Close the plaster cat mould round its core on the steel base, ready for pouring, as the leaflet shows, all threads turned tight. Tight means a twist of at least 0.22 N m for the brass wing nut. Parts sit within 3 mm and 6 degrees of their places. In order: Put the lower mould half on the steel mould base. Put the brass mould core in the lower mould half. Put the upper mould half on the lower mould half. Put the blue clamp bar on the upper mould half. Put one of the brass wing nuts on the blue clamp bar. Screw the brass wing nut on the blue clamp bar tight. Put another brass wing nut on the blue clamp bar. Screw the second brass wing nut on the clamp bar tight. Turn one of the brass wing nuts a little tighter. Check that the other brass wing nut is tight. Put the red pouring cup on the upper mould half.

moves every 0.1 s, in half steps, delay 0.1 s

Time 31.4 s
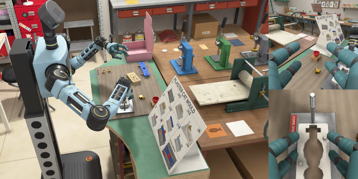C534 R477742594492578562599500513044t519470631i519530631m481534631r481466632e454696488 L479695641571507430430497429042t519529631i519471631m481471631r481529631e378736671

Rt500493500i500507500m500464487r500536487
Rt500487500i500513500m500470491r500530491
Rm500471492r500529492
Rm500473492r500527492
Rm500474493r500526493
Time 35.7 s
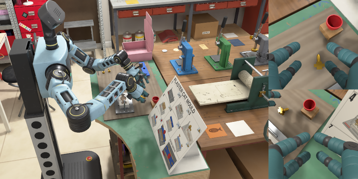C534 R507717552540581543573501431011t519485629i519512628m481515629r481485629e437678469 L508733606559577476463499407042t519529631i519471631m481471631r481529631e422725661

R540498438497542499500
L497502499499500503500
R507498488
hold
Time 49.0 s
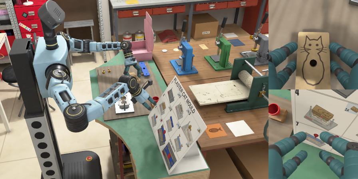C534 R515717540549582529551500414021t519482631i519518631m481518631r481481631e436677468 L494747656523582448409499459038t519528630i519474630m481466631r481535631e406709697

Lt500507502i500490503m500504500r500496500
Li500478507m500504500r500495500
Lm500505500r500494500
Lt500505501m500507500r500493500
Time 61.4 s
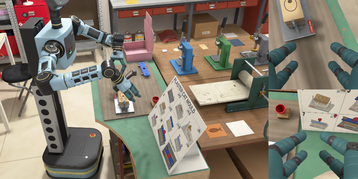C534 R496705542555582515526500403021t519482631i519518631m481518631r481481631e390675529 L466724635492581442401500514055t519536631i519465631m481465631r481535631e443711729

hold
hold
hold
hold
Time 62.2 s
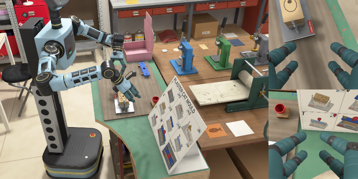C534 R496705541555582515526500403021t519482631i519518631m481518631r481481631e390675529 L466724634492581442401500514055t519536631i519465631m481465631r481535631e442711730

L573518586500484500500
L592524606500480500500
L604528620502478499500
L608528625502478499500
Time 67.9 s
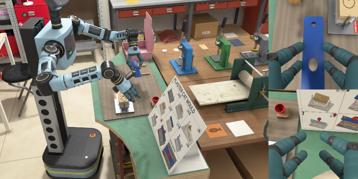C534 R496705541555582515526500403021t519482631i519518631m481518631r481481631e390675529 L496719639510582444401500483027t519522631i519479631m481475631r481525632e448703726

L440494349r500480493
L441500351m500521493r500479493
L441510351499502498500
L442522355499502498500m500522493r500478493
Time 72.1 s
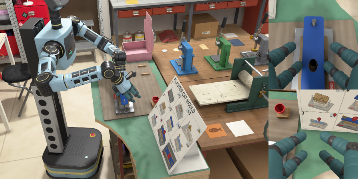C534 R496705541555582515526500403021t519482631i519518631m481518631r481481631e390675529 L478733588508581442401500487056t519536631i519464631m481474630r481525630e445702690

Lm500509497r500491497
Lm500507498r500493498
Lm500505499r500494499
Lm500504499r500496499
Lm500502500r500498500
Lm500500501r500499500
Lm500498501r500501501
Lm500496501r500504501
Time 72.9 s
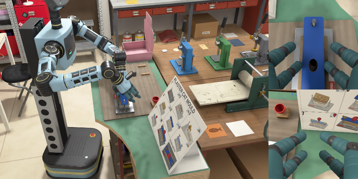C534 R496705541555582515526500403021t519482631i519518631m481518631r481481631e390675529 L478733588508581442401500487056t519536631i519464631m481473630r481527630e445702690

Lm500492501r500508501
Lm500492501r500508501
hold
hold
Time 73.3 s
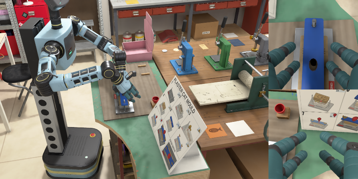C534 R496705541555582515526500403021t519482631i519518631m481518631r481481631e390675529 L478733588508581442401501487056t519536631i519464631m481467631r481533631e445702690

Lr500502500
L497496502
L498494501
hold
hold
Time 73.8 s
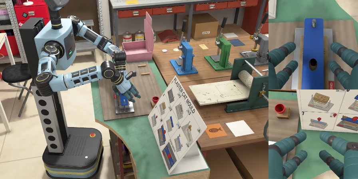C534 R496705541555582515526500403021t519482631i519518631m481518631r481481631e390675529 L478732588508581442401501487056t519536631i519464631m481464631r481536631e445702690

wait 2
L498498504
L499488506
L501466512
L506446527500498500500t500510500i500491500m500490500r500509500
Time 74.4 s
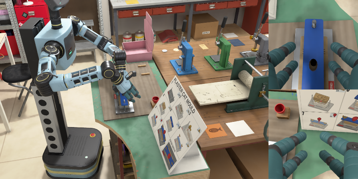C534 R496705541555582515526500403021t519482631i519518631m481518631r481481631e390675529 L478732588508581442401500487056t519536631i519464631m481464631r481536631e445702690

L520436557500494500500r500510500e518490536
L532442589500490500500i500492500r500508500e521500563
L545460622500486500500e519512589
L554478645501484502500e515518606
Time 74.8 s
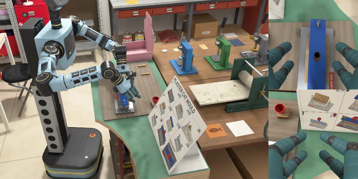C534 R496705541555582515526500403021t519482631i519518631m481518631r481481631e390675529 L481724594510581442401501484073t519545631i519456631m481456631r481544631e448701695

L559492656501482502500e506520615
L559498661501482502500e499518615
L560500662503482501500e492514615
L560500662503482501500e486510611
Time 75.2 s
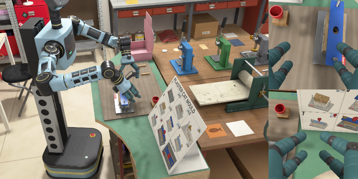C534 R496705541555582515526500403021t519482631i519518631m481518631r481481631e390675529 L489721617515581443403500475075t519546631i519455631m481455631r481545631e449704712

L560500662503482501500e483504606
L560500662501480502500e477500601
L562500664501480502500e474496596
L562504664501480502500e472494590
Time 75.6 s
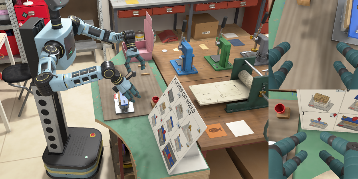C534 R496705541555582515526500403021t519482631i519518631m481518631r481481631e390675529 L499721641520581445406500466075t519546631i519455631m481455631r481545631e446705729

L560510662503482501500e469494582
L558520655503482501500
L551532637503484501500
L540538611500486500500
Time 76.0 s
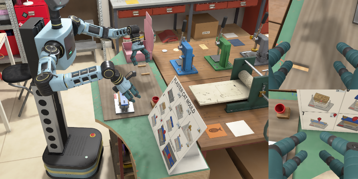C534 R496705541555582515526500403021t519482631i519518631m481518631r481481631e390675529 L508722666525582448410500457075t519546631i519455631m481455631r481545631e441704743

L523530572
hold
L503506515
hold
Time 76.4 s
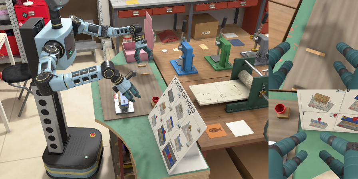C534 R496705541555582515526500403021t519482631i519518631m481518631r481481631e390675529 L513727680528582449413500452075t519546631i519455631m481455631r481545631e437705749

hold
hold
R498496504 L498496501
R497486502e503488501 L498486501e502488496
R497470502e503472501 L498470501e502472496
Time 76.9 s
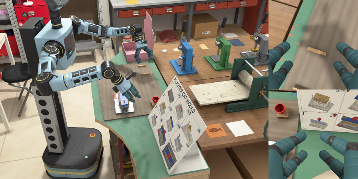C534 R496705541555582515526500403021t519482631i519518631m481518631r481481631e390675529 L514727680528582450413500451075t519546631i519455631m481455631r481545631e437704749

R498450501e506456501 L497452502e502454496
R498434501e506444501 L497436502e503442498
R498428501e508442502 L497428502e505436497
R497428502e506440501 L498430501e505436497
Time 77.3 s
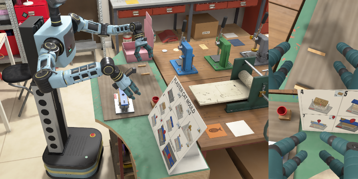C534 R496699541555582515526500403021t519482631i519518631m481518631r481481631e390669529 L514721680528582450413500451075t519546631i519455631m481455631r481545631e437699749

R497434502e506440501 L498434501e505438497
R497440502e503442501 L498442501e503442498
R498444501e503446501 L497444502e501444497
R498444501e503444501 L497444502e501444497
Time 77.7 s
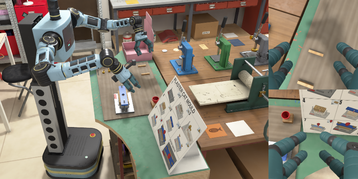C534 R496688541555582515526500403021t519482631i519518631m481518631r481481631e390660529 L514711680528582450413500451075t519546631i519455631m481455631r481545631e438689749

R498450501e503444501 L497450502e501444497
R497460502e503452501 L498462501e501454497
R497478502
hold
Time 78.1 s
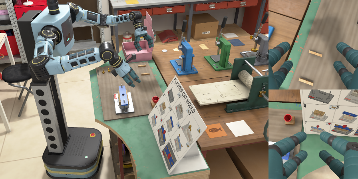C534 R496681541555582515526500403021t519482631i519518631m481518631r481481631e390651529 L514703680528582450413500451075t519546631i519455631m481455631r481545631e438681749

hold
hold
R490508531499484506500t500505499i500496500m500496500r500504500
R481520561495468511500t500506499
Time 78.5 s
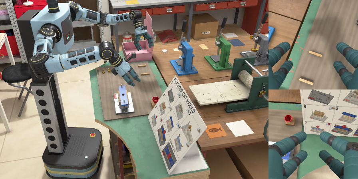C534 R496680542555582516527500404019t519483631i519518631m481518631r481482631e390650529 L514702680528582450413500451075t519546631i519455631m481455631r481545631e437680749

R469536599492448517500t500505500i500496500m500496500r500504500
R462546625489434522500t500500501i500499500m500499500r500501500
R458554643487426523500t500505498i500490497m500490497r500510497
R454558653484424523500t500501500i500498500m500498500r500502500
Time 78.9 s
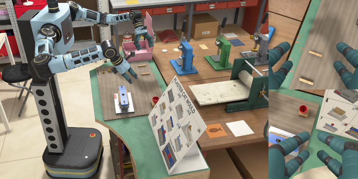C534 R490687559540588526555499416009t519487631i519513630m481513630r481487630e394652530 L514702680528582450413500451075t519546631i519455631m481455631r481545631e437679749

R452560657483424521500t500506498i500492497m500493497r500508497
R450560658481426518500t500498501i500502501m500503501r500498501
R450560658481430515500t500498501
R450560658480434514500m500503502
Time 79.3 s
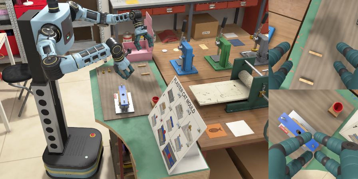C534 R484695580522593528580499440004t519490630i519509630m481510629r481491630e401655532 L514702680528582450413500451075t519546631i519455631m481455631r481545631e437679749

R450560658481438511500i500502501r500498501e583528547
R450560658481440508500
R449558656481442508500
R449558656482446505500
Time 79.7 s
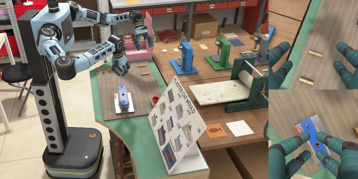C534 R476705604508597523595500470008t519488631i519512631m481512631r481488631e414659539 L514702680528582450413500451075t519546631i519455631m481455631r481545631e437679749

R449560656483448504500
R449560656484452501500
R448560657486454500500
R448560657486458497500
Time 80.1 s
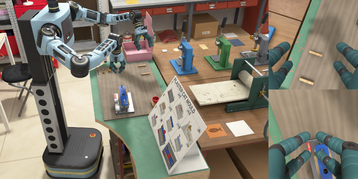C534 R468716631499599513600501500008t519488631i519512631m481512631r481488631e431666557 L514702680528582450413500451075t519546631i519455631m481455631r481545631e437679749

R448560657486462497500
R449560656489464498500
R448560654491468497500
R448560654491470497500
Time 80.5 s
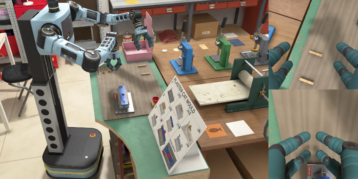C534 R460726655498600505598501521008t519488631i519512631m481512631r481488631e440671578 L514702681528582450413500451075t519546631i519455631m481455631r481545631e437679749

R448560654492474496500
R449558652495476496500
R455552635497480495500
R460544612498484497500
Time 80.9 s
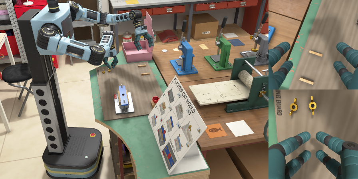C534 R453734676498600501595501532008t519488631i519512631m481512631r481488631e441673597 L514702681528582450413500451075t519546631i519455631m481455631r481545631e437679749

R473528574
hold
R495504513
hold
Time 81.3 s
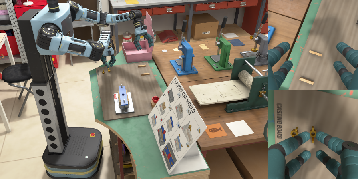C534 R449739688500600499593501538008t519488631i519512631m481512631r481488631e439675612 L514702681528582450413500451075t519546631i519455631m481455631r481545631e437679749

hold
hold
R499510498
R498522497
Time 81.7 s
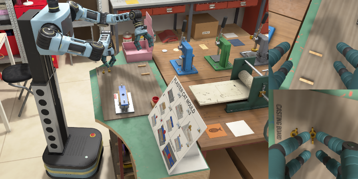C534 R449739688500600500593500538008t519488631i519512631m481512631r481488631e439675612 L514702681528582450413500451075t519546631i519455631m481455631r481545631e437679749

R498540497
R495550496
R496550498
R498542497
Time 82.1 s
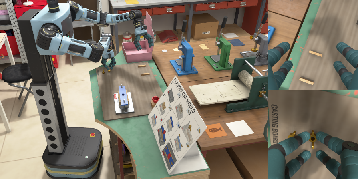C534 R449745687499600500593501538008t519488631i519512631m481512631r481488631e438676613 L514702681528582450413500451075t519546631i519455631m481455631r481545631e437679749

R498528497
hold
hold
Rt500505500i500496500m500495500r500504500
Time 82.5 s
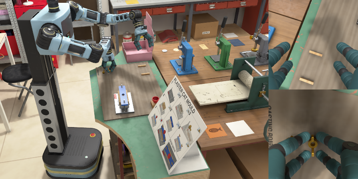C534 R449749687500600500593501538008t519488631i519512631m481512631r481488631e437678614 L514702681528582450413500451075t519546631i519455631m481455631r481545631e437679749

R497500499
Rt500505500i500496500m500495500r500504500
Rt500501500i500501500m500495500
Rt500509495i500486493m500486493r500514493
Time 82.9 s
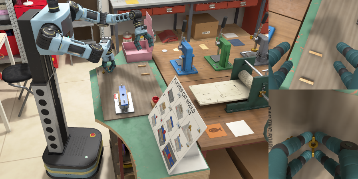C534 R449750687500600500593500538002t519492632i519510631m481508631r481491631e437679614 L514702681528582450413500451075t519546631i519455631m481455631r481545631e437679749

Rt500519489i500472483m500473483r500527483
R499498498t500525484i500463473m500465472r500537472
R499486498t500523485m500466473r500535473
R498472497i500465474r500535474e504496495
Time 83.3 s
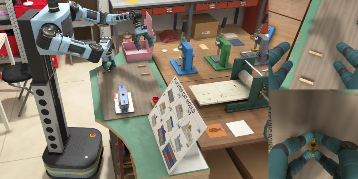C534 R449750688500600500593500538000t519494630i519508630m481506630r481492630e436679614 L514702681528582450413500451075t519546631i519455631m481455631r481545631e437679749

R498454497
R497444499
R499452498
hold
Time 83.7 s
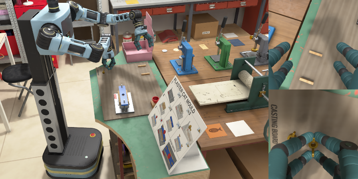C534 R449743687500600500593500538000t519494630i519508630m481506630r481492630e438677613 L514702681528582450413500451075t519546631i519455631m481455631r481545631e437679749

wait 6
R496500498
hold
hold
R498498497
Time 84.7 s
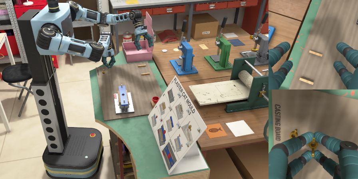C534 R449741687500600500593500538000t519494630i519508630m481506630r481492630e438676612 L514702681528582450413500451075t519546631i519455631m481455631r481545631e437679749

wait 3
R507492468500510500500
R519482436500520500500
R532472395499534498500
R542464367499544498500
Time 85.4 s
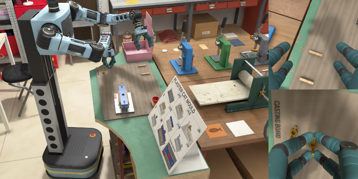C534 R450740684500600500594500534000t519494630i519508630m481506630r481492630e439676609 L514702681528582450413500451075t519546631i519455631m481455631r481545631e437679749

R547460349500550500500t500522487m500466473e503490362
R550456342500554500500
R550456340498556501500
R552456338498556501500
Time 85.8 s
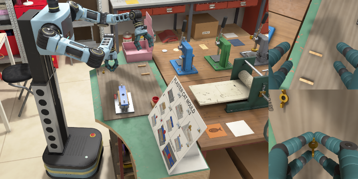C534 R457734663500600501599500510000t519494630i519508630m481506630r481492630e441674588 L514702680528582450413500451075t519546631i519455631m481455631r481545631e437679749

R552456338498556501500
R551456337498556501500
R551456337497556499500
R548456341497554499500
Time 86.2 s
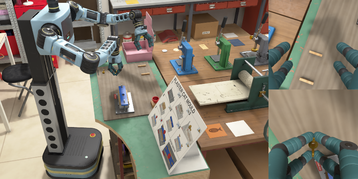C534 R466728639500600500598500481000t519494630i519508630m481506630r481492630e436670568 L514702681528582450413500451075t519546631i519455631m481455631r481545631e437679749

R544460356497550499500
R537466380498542501500
R525476420498528501500
hold
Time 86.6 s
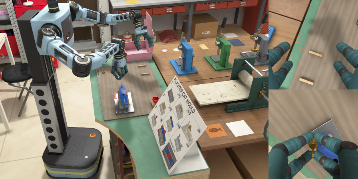C534 R473722616500600500589500455000t519494630i519508630m481506630r481492630e429665554 L514702680528582450413500451075t519546631i519455631m481455631r481545631e437679749

R505494482
hold
hold
hold
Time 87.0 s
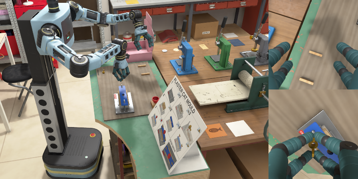C534 R475720611500600499586500449000t519494630i519508630m481506630r481492630e427664551 L514702680528582450413500451075t519546631i519455631m481455631r481545631e437679749

R496502498499500498500
R496508498499498498500
R497520499
R498530501501498497500
R499534503
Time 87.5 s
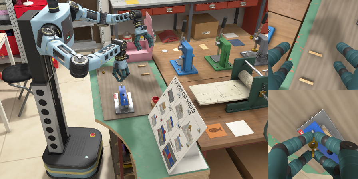C534 R475722610500600499587499450000t519494630i519508630m481506630r481492630e427665551 L514702680528582450413500451075t519546631i519455631m481455631r481545631e437679749

R499534503
R497528499
R495522496
R494516495
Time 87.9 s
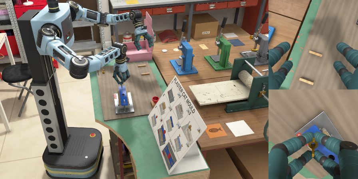C534 R475727611501600499587499450000t519494630i519508630m481506630r481492630e426666552 L514702680528582450413500451075t519546631i519455631m481455631r481545631e437679749

R496512498
hold
hold
hold
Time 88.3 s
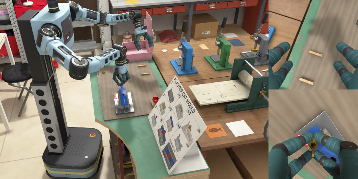C534 R475729610501600499587499450000t519494630i519508630m481506630r481492630e426667552 L514702681528582450413500451075t519546631i519455631m481455631r481545631e437679749

hold
hold
R499508498
R499516498
R499520498500504500500t500521487i500465473m500466472r500535473
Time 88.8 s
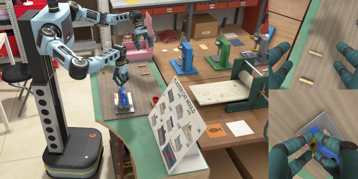C534 R475729610501600499587499450000t519494630i519508630m481506630r481492630e426667552 L514702680528582450413500451075t519546631i519455631m481455631r481545631e437679749

R499516498500512500500
R497510499500548500500
R497506499499590498500
R499504498499626498500
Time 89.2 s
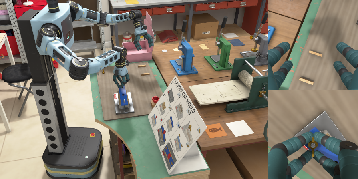C534 R475732611501600499583499444000t519494630i519507630m481506630r481492630e426669552 L514702681528582450413500451075t519546631i519455631m481455631r481545631e437679749

R499504498500638500500t500517491i500473482m500473481r500528482
R499502498500606500500t500506497i500490495m500490495r500510495
R499502498500564500500t500499500i500501500m500501500r500499500
Rt500497500i500503500m500503500r500497500
